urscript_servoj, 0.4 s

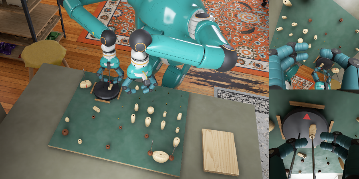R joints 115 46 -85 113 84 -69 -36, 444 13 70, 12 17 -98, -64 76 5, 24, tips 0 -22 130, 12 20 130, -12 20 131. L joints 120 73 -69 93 -76 106 17, 524 257 261, 0 6 -100, 85 -53 -3, 22, tips 0 20 129, 12 -19 131, -12 -19 131. Torso joints 390. Base. Camera 1025 646 990, -51 -42 -75, -68 73 5
servoj([2.0026, 0.7946, -1.4915, 1.9713, 1.4583, -1.2120, -0.6236]) # right
rq_move(206) # right
set_thumb([0.000, -0.022, 0.130]) # right
set_index([0.012, 0.020, 0.130]) # right
set_middle([-0.012, 0.020, 0.131]) # right
servoj([2.0888, 1.2824, -1.2104, 1.6254, -1.3340, 1.8446, 0.2977]) # left
rq_move(211) # left
set_thumb([0.000, 0.020, 0.129]) # left
set_index([0.012, -0.019, 0.131]) # left
set_middle([-0.012, -0.019, 0.131]) # left
set_torso([0.390])
set_base([0.000, 0.000, 0.0000])

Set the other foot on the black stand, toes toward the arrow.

servoj([2.1442, 0.8462, -1.4055, 1.9629, 1.6513, -1.3069, -0.6725]) # right
servoj([2.0633, 1.1408, -1.2433, 1.6104, -1.3963, 1.7921, -0.1592]) # left
set_torso([0.389])
